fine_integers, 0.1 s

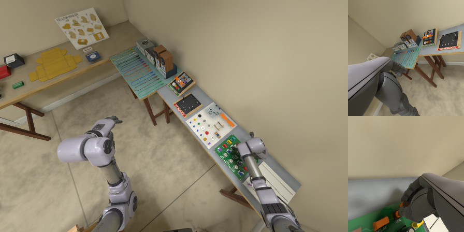R 294 -579 82, 0 0 -100, -32 -95 0, 10, tips 15 35 124, 22 61 125, 5 60 125, -12 43 56, -28 40 51. L 427 264 373, 7 6 -100, -99 15 -6, 96, tips 15 12 123, 26 -105 124, 5 -106 125, -16 -106 122, -40 -102 103. Base. Head -6 64. Camera 221 -6 930, 43 -4 -90, -10 -100 0
29374,-57930,8168,30967,-5133,44,1017,1507,3528,12396,2166,6060,12508,500,6028,12480,-1180,4320,5582,-2778,4035,5116,42725,26439,37309,-19871,23147,82,9600,1499,1224,12300,2592,-10544,12443,500,-10621,12530,-1612,-10633,12169,-3969,-10189,10323,0,0,0,-995,11220

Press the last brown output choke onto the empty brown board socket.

32982,-55190,7893,30968,-5121,54,0,1704,5040,11897,2067,5280,12237,500,5277,12176,-1166,4272,5613,-2751,4011,5116,42751,26457,37327,-19876,23158,69,9600,1500,1195,12310,2592,-10540,12445,500,-10616,12531,-1612,-10632,12169,-3955,-10224,10347,23,4,-3,-990,11220
